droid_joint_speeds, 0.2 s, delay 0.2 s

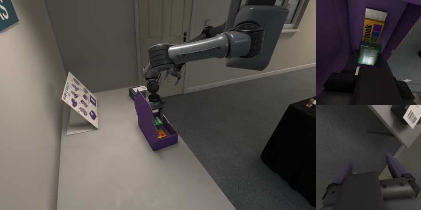R joints 58 57 -87 109 -55 -38 41, 459 -273 142, 34 -1 -94, 94 -3 34, 94. L joints 81 25 -120 87 -74 -2 106, 413 229 114, -21 23 -95, -73 -68 -1, 51. Torso joints 549. Base. Camera 158 1007 760, 25 -80 -55, -95 -31 2

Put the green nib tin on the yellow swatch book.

[0.00, -0.01, 0.00, -0.01, 0.00, 0.00, 0.00, 0.00, -0.23, -0.13, -0.06, -0.36, 0.17, -0.05, -0.16, 0.56, 0.000, 0.000, 0.000, 0.00]
